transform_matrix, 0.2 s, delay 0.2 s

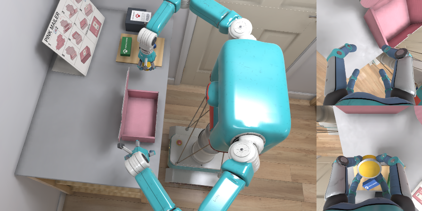R 443 -213 974, 0 0 -100, 73 -69 0, 46, tips 0 -29 122, 29 0 123, 0 30 123, -30 0 123. L 416 252 989, 1 -40 -92, 29 -88 39, 77, tips 0 45 124, 46 0 124, 0 -45 123, -46 0 123. Base. Camera 365 531 2115, 0 -42 -91, -99 -10 5
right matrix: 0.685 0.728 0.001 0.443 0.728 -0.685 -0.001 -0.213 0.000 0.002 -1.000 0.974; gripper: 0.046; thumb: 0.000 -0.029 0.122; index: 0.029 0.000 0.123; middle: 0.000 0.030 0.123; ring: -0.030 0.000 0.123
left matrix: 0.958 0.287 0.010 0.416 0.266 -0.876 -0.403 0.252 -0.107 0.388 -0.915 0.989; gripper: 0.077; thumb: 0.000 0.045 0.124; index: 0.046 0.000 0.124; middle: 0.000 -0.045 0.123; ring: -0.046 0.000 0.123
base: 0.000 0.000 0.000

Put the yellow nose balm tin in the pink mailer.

right matrix: 0.685 0.728 0.001 0.438 0.728 -0.685 0.000 -0.097 0.001 0.001 -1.000 0.979; gripper: 0.031; thumb: 0.000 0.002 0.105; index: -0.014 0.000 0.092; middle: 0.000 -0.013 0.093; ring: 0.014 0.000 0.093
left matrix: 0.958 0.286 0.010 0.415 0.266 -0.876 -0.403 0.252 -0.107 0.389 -0.915 0.989; gripper: 0.078; thumb: 0.000 0.046 0.124; middle: 0.000 -0.046 0.123
